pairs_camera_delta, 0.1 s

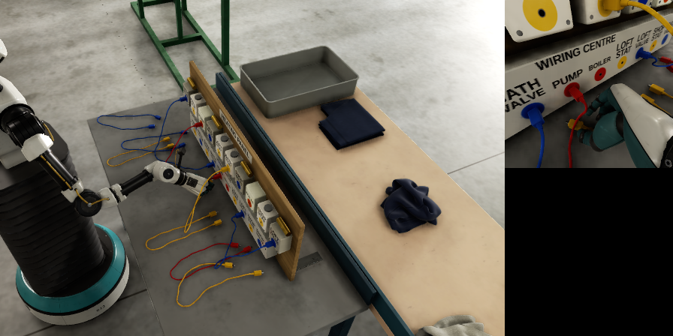R -192 66 1967, 27 13 95, 88 37 -30, 15, tips 15 26 124, 15 68 125, 6 44 74, -10 41 65, -22 39 60. Base. Camera 1506, 4 -69 -72

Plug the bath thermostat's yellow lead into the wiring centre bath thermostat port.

position x=+3 y=-3 z=+2 rotation rx=+0.0 ry=+0.1 rz=+0.1 grip=-1 thumb thumb_x=+0 thumb_y=-1 thumb_z=+0 index index_x=+0 index_y=+0 index_z=+0 middle middle_x=+0 middle_y=+0 middle_z=+0 ring ring_x=+0 ring_y=+0 ring_z=+0 little little_x=+0 little_y=+0 little_z=+0 | base forward=+0 left=+0 turn_left=+0.0
